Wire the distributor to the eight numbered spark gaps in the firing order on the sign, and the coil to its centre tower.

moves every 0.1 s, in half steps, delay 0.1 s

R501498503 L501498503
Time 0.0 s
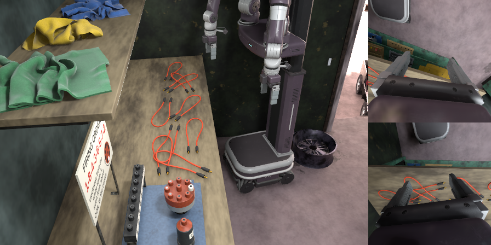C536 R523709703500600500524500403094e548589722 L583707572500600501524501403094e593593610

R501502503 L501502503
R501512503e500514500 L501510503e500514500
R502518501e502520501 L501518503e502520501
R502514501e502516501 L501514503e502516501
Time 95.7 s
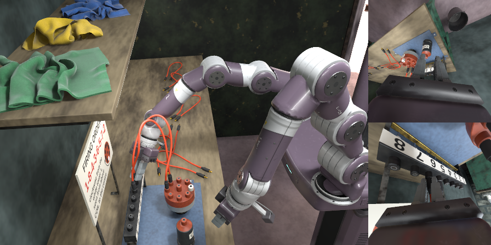C536 R439718459463581453579501439014e513629493 L511697395469592524438500421024e558583394

R504500504499500497500
R504496504
R504494504
hold
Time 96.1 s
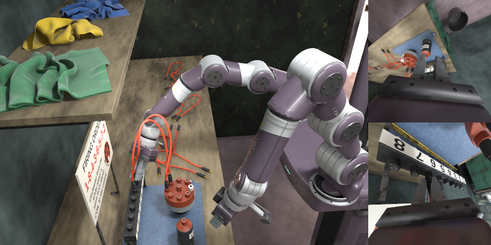C536 R439718459465581453579499439014e514628493 L510697395469592524438500421024e559583394

hold
R504494504501502503510
hold
R504496504500500500500
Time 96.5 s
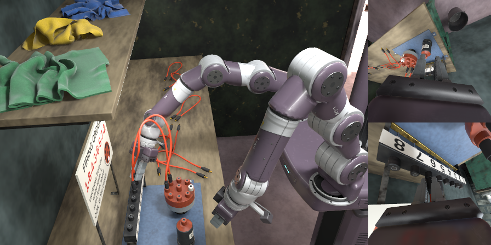C536 R439718459464581453579500439023e514628493 L510697395469592524438500421024e559582394

hold
hold
hold
hold
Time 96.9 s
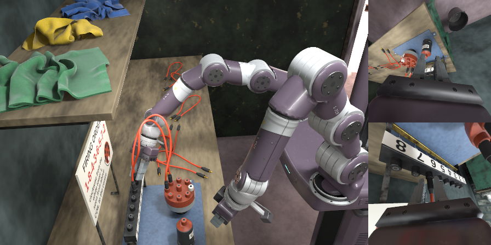C536 R439718460464581453579500439024e514627494 L510697395469592524438500421024e559582394

hold
Re506510501 Le496502498
R509488504
R516474512
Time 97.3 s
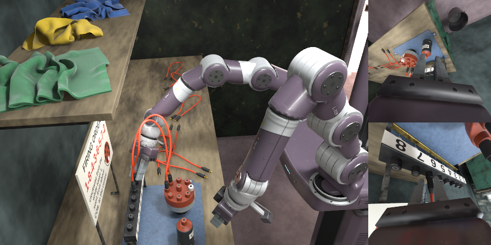C536 R439718460464581453579500439024e514628494 L510697395469592524438500421024e559582394

R518464518499500506500
R516464517499502515500
R513468515501504525500
R506472514505508531500
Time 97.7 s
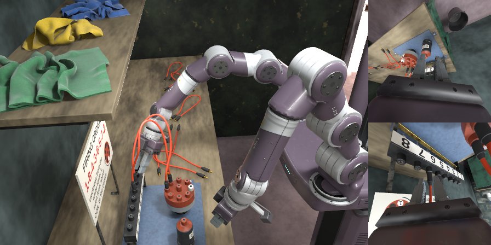C536 R442711463457577453578506438024e518621495 L510697395469592524438500421024e559582394

R504476515509510531500e545494495 Le498500499
R503480513513512529500e548506493 Le498500499
R505482513513512524500
R506486514514512520500
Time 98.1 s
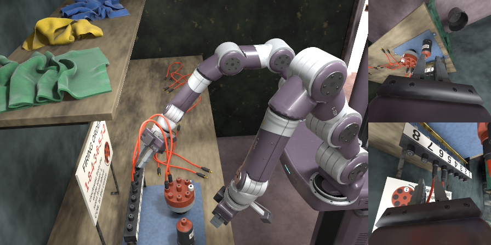C536 R442706466437568462570527433024e527618495 L510697395469592524438500421024e559582394

R505486513517512515500
R507488512518514509500
R508488511519512503500
R508490511519512498500
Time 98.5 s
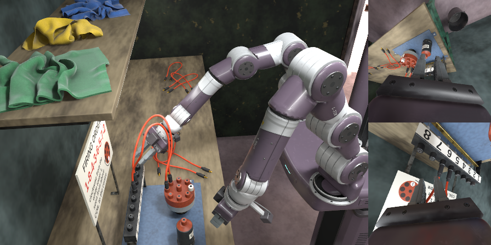C536 R443703468428565476560542432024e537622493 L510697395469592524438500421024e558582394

R508490511517510493500
R507490512517510488500
R508490511514508485500
R513492511512508481500
